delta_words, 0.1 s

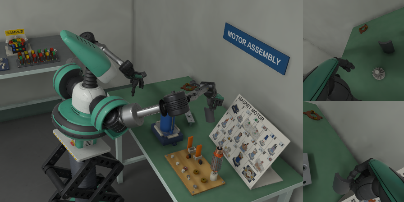R 369 1001 1491, 1 100 0, 65 -1 76, 0, tips 15 47 121, 26 60 126, 4 44 119, -10 43 55, -22 42 51. L -51 991 1652, -1 100 0, -44 0 -90, 88, tips 15 5 125, 24 -98 126, 6 -99 125, -10 -40 66, -22 -39 59. Base. Camera 1161, 2 54 84, 100 -3 0

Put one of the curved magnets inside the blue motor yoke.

R left 19 up 21 near 5 ccw 10t504528484i492471485m501492495r500500500l500500500 L right 0 open 1t500501500i500500500m500500500r500500500l500500500 B500500500
